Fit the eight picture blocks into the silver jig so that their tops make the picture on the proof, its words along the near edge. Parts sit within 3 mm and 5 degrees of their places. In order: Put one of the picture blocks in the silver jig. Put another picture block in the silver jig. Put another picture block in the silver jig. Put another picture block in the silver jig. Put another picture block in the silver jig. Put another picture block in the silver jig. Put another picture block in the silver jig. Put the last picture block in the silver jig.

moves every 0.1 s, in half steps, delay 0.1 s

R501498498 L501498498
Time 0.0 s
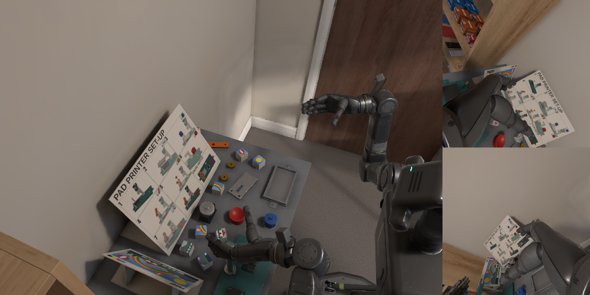C552 R573703446424505436436510576096t515488623i521606624m504606625r487607622l472604602e637775440 L498702349455523586580468551096t515512623i521394624m504394625r487393622l472396602e523699248

R502492496e507494499 L502492496
R504478497e519480498 L504478497e500502504
R504460495501500503500e527460495 L504458495501500503500e504498506
R504448495e528448498 L504446495e505488507
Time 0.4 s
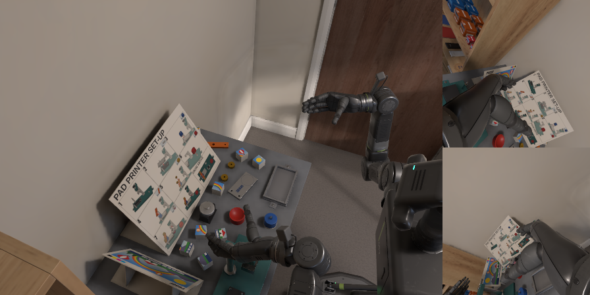C552 R574701446424505436436510576096t515488623i521606624m504606625r487607622l472604602e639773441 L498699349455523586580468551096t515512623i521394624m504394625r487393622l472396602e523699248

R504442497e525442503 L502442496e509476504
R501446498e521444503 L501448498e509472504
R499452497e516450499 L500454500e510470503
R499456497e515452496 L499458497e511470501
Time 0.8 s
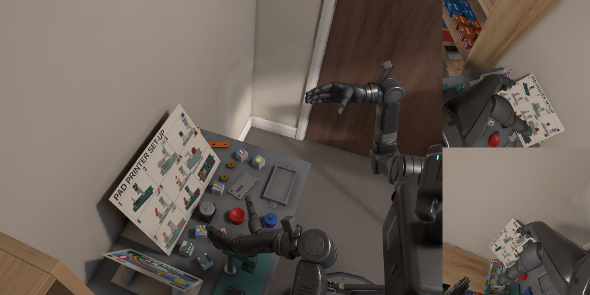C552 R574690446424505435436509576096t515488623i521606624m504606625r487607622l472604602e644762441 L499688349454523586580469551096t515512623i521394624m504394625r487393622l472396602e524695249

R498458499e515454496 L499460497e511472501
R496458498501500498500e515454496 L497460496e510474503
R496460498e516454494 L496464498501500498500e510476503
R496468498e515460487 L496470498e508478502
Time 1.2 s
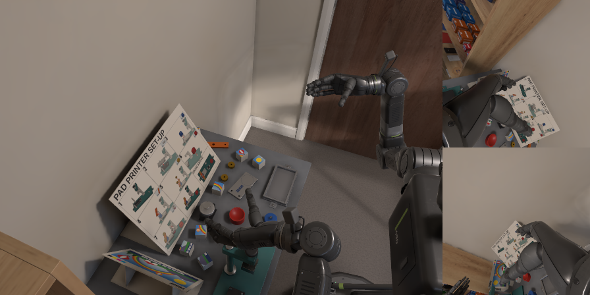C552 R574681446424505435436509576096t515488623i521606624m504606625r487607622l472604602e647753440 L499680349454523586580469551096t515512623i521394624m504394625r487393622l472396602e526689250

R496484498e515476487 L496486498e505494503
Le502502501
hold
hold
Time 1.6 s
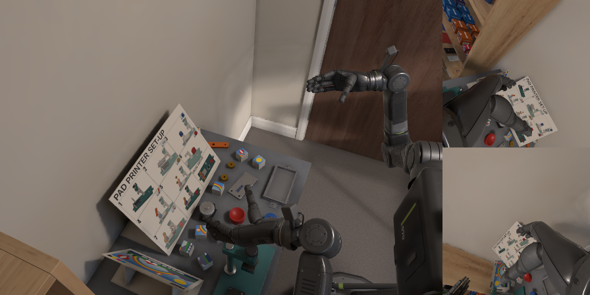C552 R573679446424505436436510576096t515488623i521606624m504606625r487607622l472604602e650747438 L498677349455523586580468551096t515512623i521394624m504394625r487393622l472396602e528687250

hold
hold
B500499501
B498494506
B496485514
